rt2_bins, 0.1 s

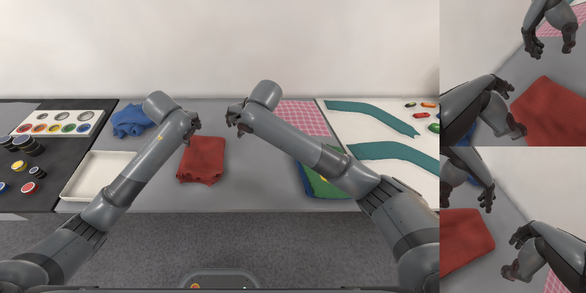R 599 -59 874, 0 -1 -100, 92 40 -1, 47, tips 17 15 123, 26 79 125, 6 79 124, -15 79 121. L 578 104 862, -1 0 -100, -97 24 1, 75, tips 17 -4 124, 29 -102 125, 6 -90 125, -16 -88 121. Base. Head 0 50. Camera 127 0 1334, 64 0 -77, 0 -100 0

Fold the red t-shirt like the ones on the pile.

0 129 135 125 128 129 127 131 128 128 128 128 128 128 128 128 128 128 128 128 131 131 127 128 128 123 68 128 128 128 128 128 128 128 129 128 128 129 128 128 128 128 128 128
